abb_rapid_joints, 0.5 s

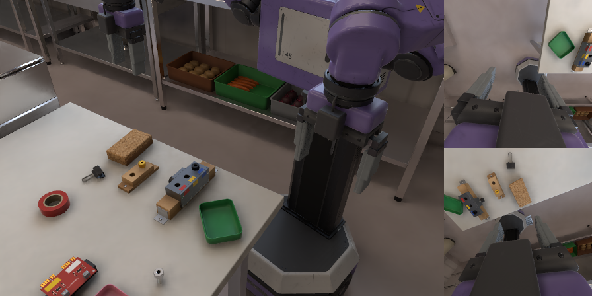R joints 150 25 33 87 -8 -95 58, 529 -208 249, 2 0 -100, 0 -100 0, 69. L joints 151 42 35 93 -17 -103 59, 507 296 239, 0 0 -100, 0 -100 0, 94. Torso joints 712. Camera 926 475 608, -56 -55 -62, -70 71 0
T_ROB_R: MoveAbsJ [150.5,24.7,33.3,87.0,-7.9,-94.9,57.5], vmax, fine, tool0;
T_ROB_R: g_MoveTo 69.0;
T_ROB_L: MoveAbsJ [151.5,42.4,35.2,92.6,-17.4,-103.2,59.5], vmax, fine, tool0;
T_ROB_L: g_MoveTo 94.0;
Set_torso [712.1];

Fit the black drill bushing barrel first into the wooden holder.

T_ROB_R: MoveAbsJ [143.4,12.7,38.8,90.4,-13.8,-78.2,64.3], vmax, fine, tool0;
T_ROB_R: g_MoveTo 54.0;
T_ROB_L: MoveAbsJ [151.5,42.5,35.1,92.6,-17.4,-103.3,59.5], vmax, fine, tool0;
